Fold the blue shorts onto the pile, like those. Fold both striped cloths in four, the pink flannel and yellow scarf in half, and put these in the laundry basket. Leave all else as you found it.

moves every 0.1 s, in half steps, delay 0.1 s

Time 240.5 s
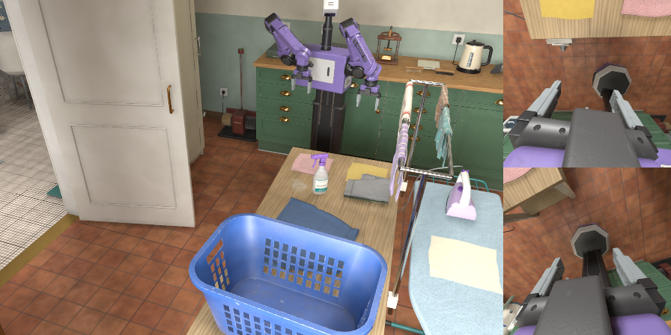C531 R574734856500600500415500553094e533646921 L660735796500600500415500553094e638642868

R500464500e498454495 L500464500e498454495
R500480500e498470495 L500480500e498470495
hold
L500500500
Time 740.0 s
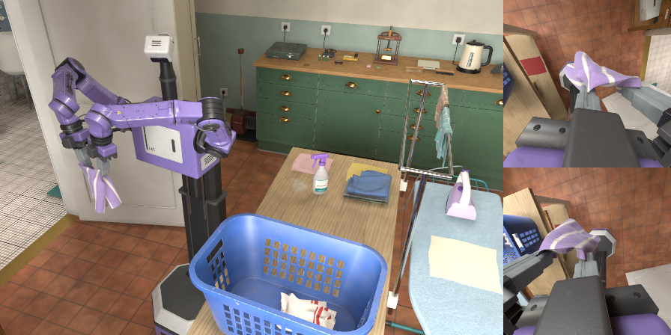C531 R354689559517598489409520536002e321634645 L371689548483598511427480565003e463638556

L501502494 B558500502
B563500501
R496502498 B566500501
B568500500
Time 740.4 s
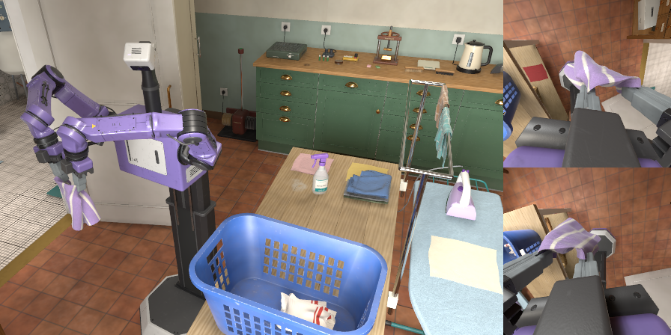C531 R343689538517598489409520536002e311634627 L360689528483598511427480565003e454638539

B567500500
B565500500
B561500500
B556500500
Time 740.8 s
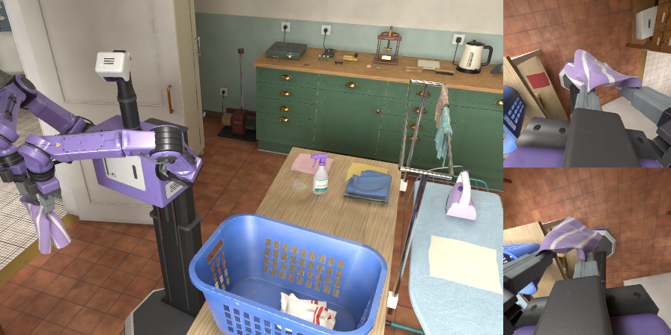C531 R327689509517598490409520536002e293634596 L344689499483598511427480565003e436638508

B549500500
L504498502 B541500500
B532500500
B522500500
